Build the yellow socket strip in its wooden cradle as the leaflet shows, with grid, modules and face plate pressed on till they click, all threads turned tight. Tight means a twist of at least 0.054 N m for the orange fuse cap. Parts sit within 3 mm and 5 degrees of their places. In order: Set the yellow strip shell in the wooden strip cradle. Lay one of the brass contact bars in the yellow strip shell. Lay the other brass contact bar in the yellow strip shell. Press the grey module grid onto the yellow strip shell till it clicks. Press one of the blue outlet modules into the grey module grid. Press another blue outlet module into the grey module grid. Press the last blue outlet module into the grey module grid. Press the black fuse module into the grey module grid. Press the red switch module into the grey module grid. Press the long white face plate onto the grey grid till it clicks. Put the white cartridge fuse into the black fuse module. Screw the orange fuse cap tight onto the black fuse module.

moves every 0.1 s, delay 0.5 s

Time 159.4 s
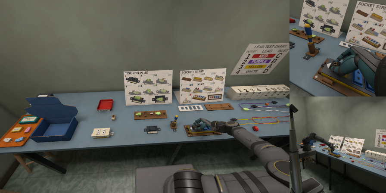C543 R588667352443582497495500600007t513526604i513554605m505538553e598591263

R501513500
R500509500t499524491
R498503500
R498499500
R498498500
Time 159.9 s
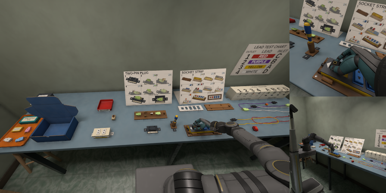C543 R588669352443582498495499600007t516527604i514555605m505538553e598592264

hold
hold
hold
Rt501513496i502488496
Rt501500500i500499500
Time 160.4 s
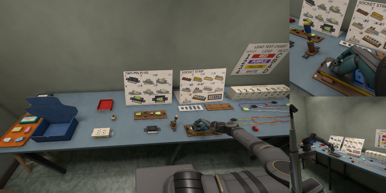C543 R588669352443582497495500600007t514526605i513554605m505538553e598592263

Rt500499500i500501500
Rt500498500i500501500
Rt500498500i500502500
Rt500498500i500502500
Rt500493500i500507500m500499503
R500500500t500494500i500505500m500500505
Ri500503500m500500505
Rm500500505
R501499501m500500504
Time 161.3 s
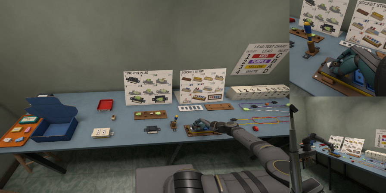C543 R588669352444582497495500600013t513522605i513558605m505538553e598591263

R503496501m500499504
R506491501
R509486501
R510484501
R509486501
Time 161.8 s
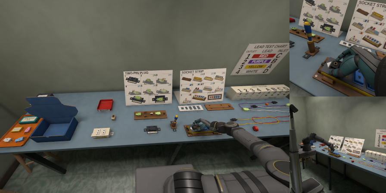C543 R588669352443582497495500600020t513517605i513562605m505537560e598591263

R506490500
hold
hold
hold
R500500501
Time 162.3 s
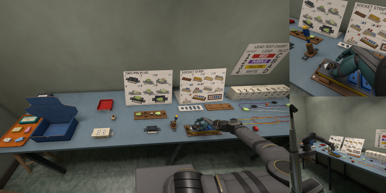C543 R591664352444582497495500600020t513517605i513562605m505536562e597589263

hold
R500499501t500498500i500502500
R497495499500502500500t500495500i500505500
R494490498500504500500
R488485495500508501500
R482484492500513501500
R477487489500517501500
R473492488500519501500
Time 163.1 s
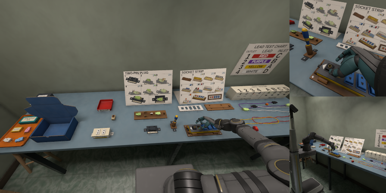C543 R592663352443582497495500600021t513516605i513563605m505536562e597589263

R473496487500519501500
R474499488500518501500
R479500490500515501500
R484501493500511501500
R491501496
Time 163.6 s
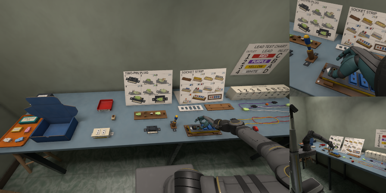C543 R586657349443582506510500599027t513512605i513567605m505536562e592580254

hold
R499500500
hold
hold
B500498500
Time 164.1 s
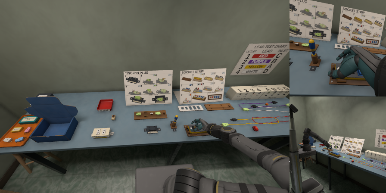C543 R577657345445581519532500595027t513512605i513567605m505536562e587575248

B500493500
B500485500
B499476500
B499468500
B499460500
B499453500
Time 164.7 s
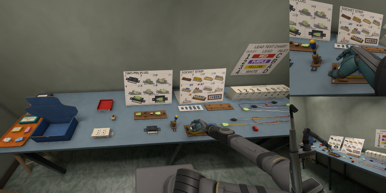C543 R577657345445581519533500594027t513512605i513567605m505536562e588575247

B498447500
B498442500
B498437500
B498433500
B498429500
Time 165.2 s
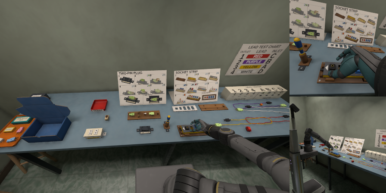C543 R583655347445581520534500594027t513512605i513567605m505536562e593573249

B498427500
B498426500
B497426500
B497426499
B498428499
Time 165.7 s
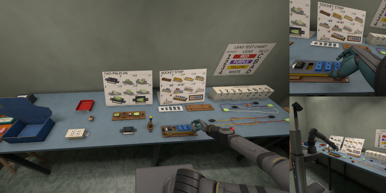C543 R583657346445581519532500595027t513512605i513567605m505536562e595575248

B498430500
B498434500
B498438500
B499444500
B499450500
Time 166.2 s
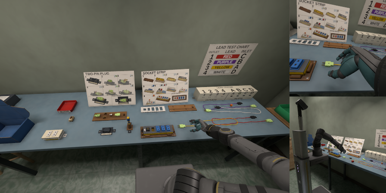C542 R585653349445581519533500595027t513512605i513567605m505536562e596571252

B499457500
B499463500
B499471500
B499479500
B499488500
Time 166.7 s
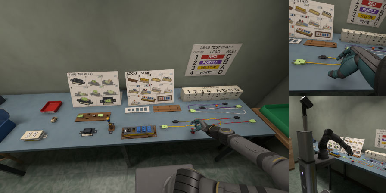C543 R582657345445581519533500594027t513512605i513567605m505536562e593575247

hold
hold
hold
hold
hold
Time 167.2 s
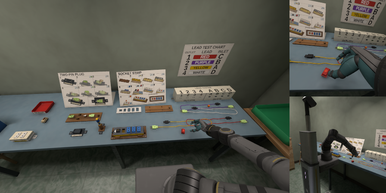C543 R580658348445581519533500594027t513512605i513567605m505536562e590576251

hold
hold
hold
R498507502
R495515504
R492526506500499500500
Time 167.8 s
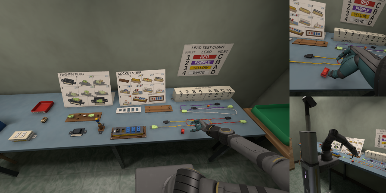C543 R579658348445581519533500594027t513512605i513567605m505536562e590576251

R488533508
R486534508
R485531507
R486525506
R488519505
R491513504
R495508502
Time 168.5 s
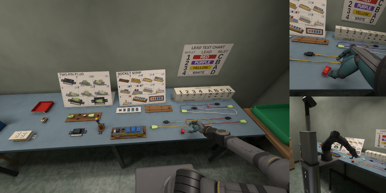C543 R576666350445581519532500595027t513512605i513567605m505536562e595583254

R497504501
hold
hold
R500500501
hold
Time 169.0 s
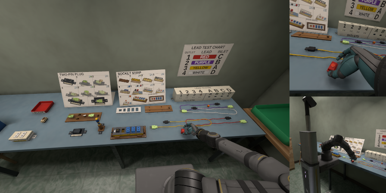C543 R571675352445581519532500595027t513512605i513567605m505536562e599590258

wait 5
Rt500507500i500495500
hold
Ri500495500
Rt500505500i500495500
Rt500505500i500495500
Rt500505500i500495500
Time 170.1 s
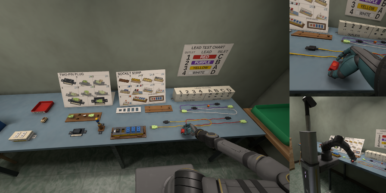C543 R571676352445581519532500595023t513515605i513565605m505536562e599590258

Rt500505499i501495499
Rt501515496i502485496m500500498
Rt502524491i503476491m500500497
Rt502526490i503474490
Rt502527490i504473490m500500497
Rm500500497
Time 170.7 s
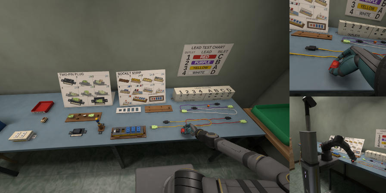C543 R571676352445581519532500595015t513520605i513560606m505536562e599590258

hold
Rm500500497
hold
Rt506527489m500500497
hold
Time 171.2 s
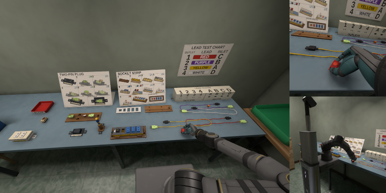C543 R571676352445581519532500595013t513522604i515558605m506536558e599590258

hold
hold
R500501500t506526490m500501499
hold
hold
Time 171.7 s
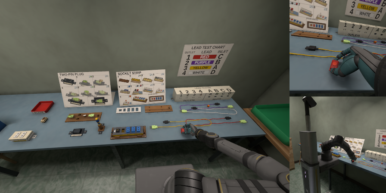C543 R571676352445581519532500595012t511523604i517558606m506536554e599590258

hold
Rt506526490i500473489m500501499
hold
hold
Ri505475490
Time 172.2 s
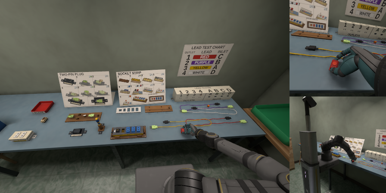C543 R571676352445581519532500595013t513522604i517558606m506537553e599590258

hold
hold
Rt500527490i499473489
hold
R500497501
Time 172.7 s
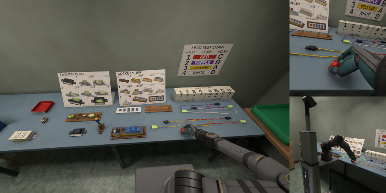C543 R571676352445581519532500595013t518522604i512558605m506538552e599590258

R500494501
R498486501i505475490
R495475500499499500500
R487465500499498500500
R476460501500497500500i496473488
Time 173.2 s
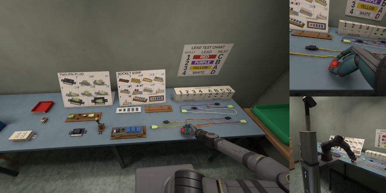C543 R571676352445581519532500595013t517522604i512558605m506538552e599590258

R465466504500496500500t508526490i493473488
R457477510500495500500
R450488517500494500500t508527489i503474490
R445495522500493500500t501528489i504476491
R440498523500493500500
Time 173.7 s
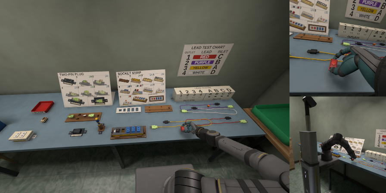C543 R567666352445581518530500595012t511523604i523557606m506538552e594581257

R434499522500492500500t497527490
R436500517500493501500
R444500512501494501500t496526490i505475490
R453500507501496501500
R458499505500496500500
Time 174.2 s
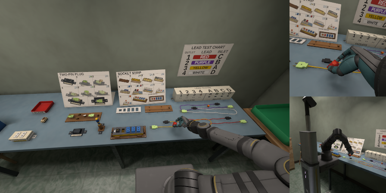C543 R550660357444582513524500597013t521522604i512557605m506538552e590575268

R460500503500496500500
R460500501500496500500t497526490
R460500499500497500500
R460499498500497500500e488502522
R460499496500496500500t497526490i505474490e488502522
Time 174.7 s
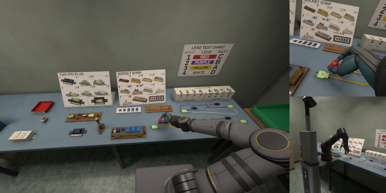C543 R526660363442581509515500599013t519522604i512558605m506538552e586574283

R461500494500496501500e488503521
R462500493500496501500e485501520
R462500492500496500500e484501519
R458499489500496500500e481501521
R449499483500495500500
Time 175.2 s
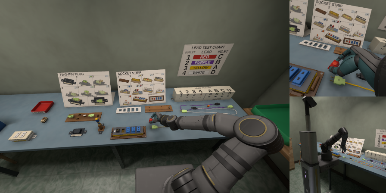C543 R508660362442581505510500600013t516522604i512558605m506538552e581574293

R442500478500494500500
R440500475500493500500
R444504479500493500500
R451509487500494501500e471515528
R462513494500495501500e477520526
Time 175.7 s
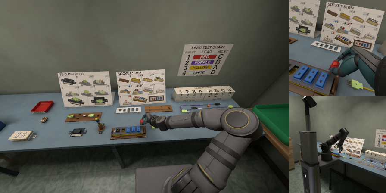C543 R493660359442581502504500600013t513522604i512558605m506538552e574574302

R475514498e485520521
R486511500e491515514
R494507500
hold
hold
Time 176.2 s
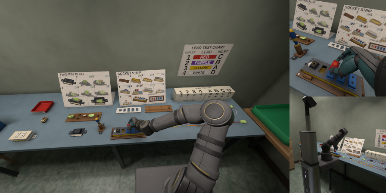C543 R469663351441581497495500600013t513522604i512558605m506538552e561578313

hold
hold
hold
R501499500
hold
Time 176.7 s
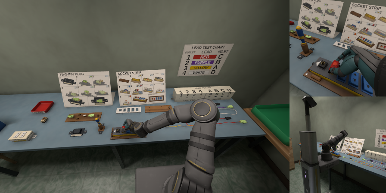C543 R465665350441581496493500600013t513522604i512558605m506538552e559582317

hold
R501499500
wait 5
R499501500
R498502499501500499500
R497504499
R497506498
R497508499
R498508499
R499508500
R501506500
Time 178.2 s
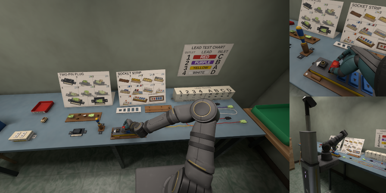C543 R465666350442581497493499600013t513522604i512558605m506538552e558582317

R501505500
hold
R500503500
hold
hold
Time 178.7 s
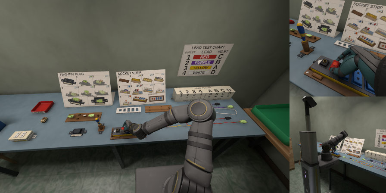C543 R464668350442581497493499600013t513522604i513558605m506538552e557584319

R501505500
R501508500
R502512500
R502515500
R501517500500500499500t501527490
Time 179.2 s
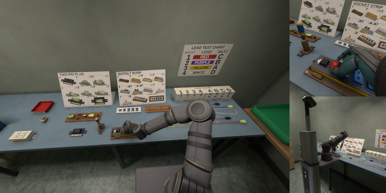C543 R464669350442581497493499600013t513522604i513558605m506538552e557585320

R500514500
R500512500
R499508500
R499504500
R498501500
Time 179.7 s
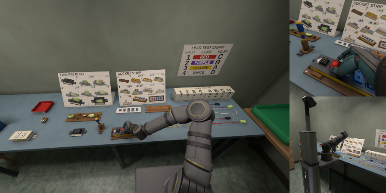C543 R464671350442581498493498600014t515522604i514558605m506538552e557587321

R498500500
hold
hold
hold
Rt501521493i503480493
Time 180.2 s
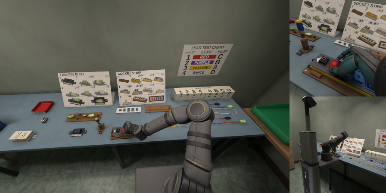C543 R464671350442582498493498600014t515522604i514558605m506538552e557586321

Rt500507499i501493499
Rt500499500i500501500
Rt500499500i500501500
Rt500498500i500502500
Rt500498500i500502500
Rt499493500i500506500m500499502
Rt499492500i500507500m500499505
Rt498492500i500508500m500498506
Rt497493500i500506500m500499506
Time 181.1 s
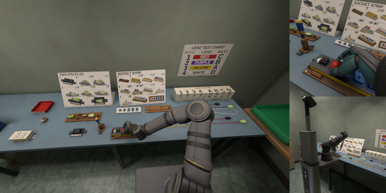C543 R464670350442582497493498600017t515519604i513560605m506538552e556585320

R501500499i500504500m500500505
R503498499t496495500i500499500m500500504
R505495499i500496500
R508489500t498499500e509492492
R511485501t501503500
R511485501
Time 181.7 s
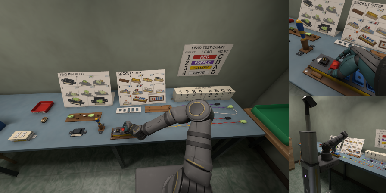C543 R464671350442582497493499600026t515514604i513569605m506536560e556585320

R509488501t501503500
R506492500
hold
R501498500
hold
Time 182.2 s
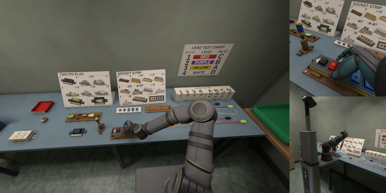C543 R467667350442582497493499600027t512511604i513565605m506536562e560582317

hold
hold
hold
Rt500498501i500503501m499500504
Rt500491501i502511501m499505519
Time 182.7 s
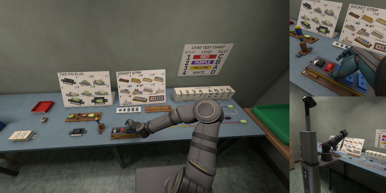C543 R469664350442582497493499600025t512513604i513565605m506536562e560580315

Rt500482500i504519500m498524537
Rt500479498i505520498m498544537
Rm497545525
Rm501534508
Rm501517501
Ri500501500
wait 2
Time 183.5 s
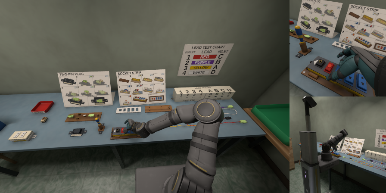C543 R469664350442582497493499600067t512495604i517585605m503564602e560580315

Rm500501500
R501499501t500507501i500497501m500498500
R501496505500500499500t500508501i500495501m500496500
R500492511500500497500
R499489524500500492500i500494501m500496500
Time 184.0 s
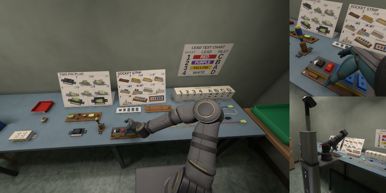C543 R469664350442582497493499600081t512490603i518589604m503589605e560580315

R498488537500501487500i500496500m500495500e462472489
R497490551501501483500t500503501i500498500m500499500e450474491
R495492559501501481500t500500501i500499500m500497500e446484496
R494493564502500480500t500499500e451499505
R494494565502500479500e462516515
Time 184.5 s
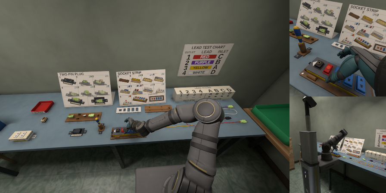C543 R469663353445584497493499600074t512498604i518584605m503585605e558576314

R495497564501500478500
R496502561500500479500
R497509554500500481500
R498517545500500484500
R500525534500501487500
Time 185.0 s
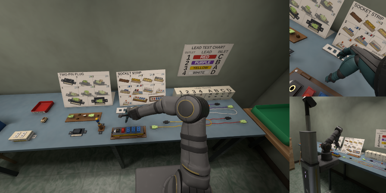C543 R467660379472596500494499600071t512498605i518581606m504581605e539572313

R501530525500501490500
R501528517
R501521511501500496500
R501512506
hold
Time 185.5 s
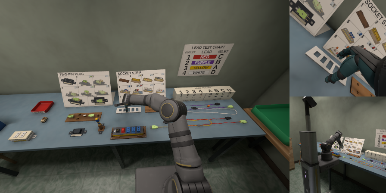C543 R466664398494600499493500600071t512497604i518581606m504581605e528588323

hold
hold
hold
hold
hold
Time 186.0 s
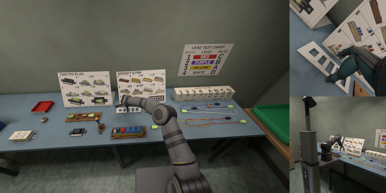C543 R467672403500600500494500600071t512497604i518581606m504581605e523597325

hold
R500504500
R500508500
R500515500
R500517501
R501516501
R501511500
R501506500
hold
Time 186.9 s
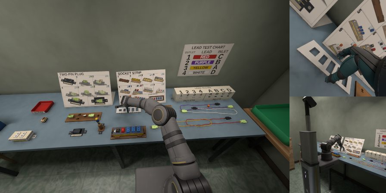C543 R466675403500600500494500600071t512497604i518581606m504581605e523598325

hold
hold
hold
Rm500501500
hold
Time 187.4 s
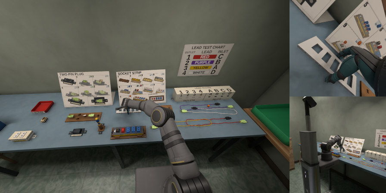C543 R466679403500600500494500600071t512497604i518581606m503581605e522601326

hold
Rt500506500i500496500m500495500
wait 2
Rt500505500i500497500m500495500
Rt500505500i500497500m500495500
Rt500505500i500497500m500495500
Rt500505500i500497500m500495500
Rt500499500i500497500m500500501
Rt500505500i500499500m500499500
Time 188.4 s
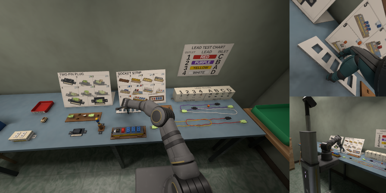C543 R466679403500600500494500600061t512503604i518577606m504577605e522601326

Rt501515499i500493500m500495499
Rt502525497i500487500m500492499
Rt502526496i500485499m500491499
Ri500483499m500489499
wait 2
Rt501525495
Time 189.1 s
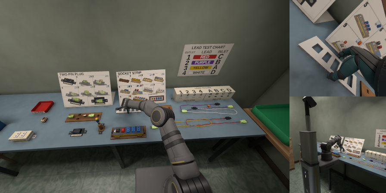C543 R466679403500600500494500600054t513508604i518574606m504574605e522601326

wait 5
R500496500
R501490499
R501479497
R502469492
R503461482
R504461471
R505469457
R507480446
